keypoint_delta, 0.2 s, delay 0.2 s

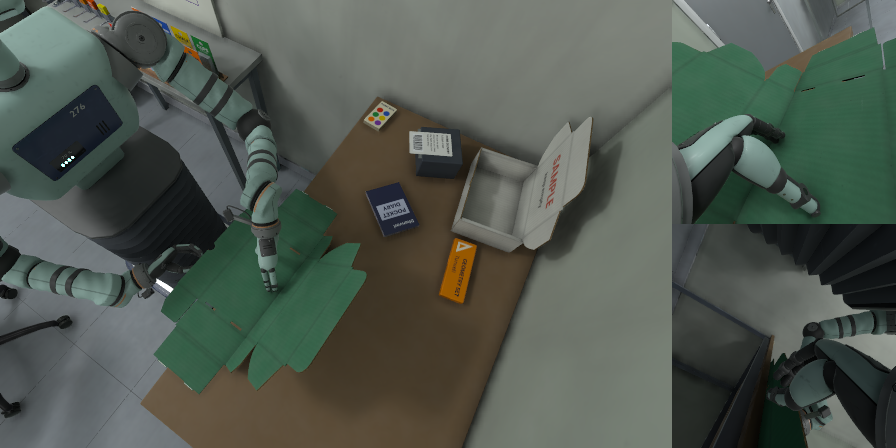R -350 831 284, 98 21 -7, 11 -19 98, 12, tips 13 27 105, 18 51 105, 3 52 105. L -160 780 245, -12 99 -7, -27 4 96, 81, tips 13 10 104, 18 -86 105, 4 -88 105. Base. Camera 1574, 1 90 43, 100 -1 0

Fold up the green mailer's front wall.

R531498483501500496501499505t500500500i500500500m500500500 L500509500499499500500500500t500500500i500499499m499500500 B500500500
